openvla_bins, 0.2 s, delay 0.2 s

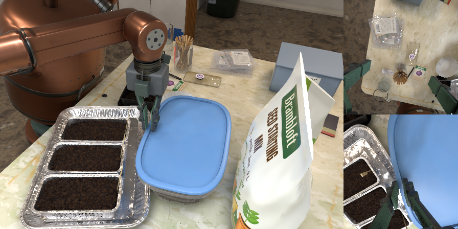R -63 24 772, -3 76 65, 97 18 -17, 13. L 175 -448 1048, -3 75 66, -39 60 -70, 138. Camera 678, 3 -75 -66

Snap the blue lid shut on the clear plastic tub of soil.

128 131 131 128 128 128 0 128 128 128 128 128 128 255
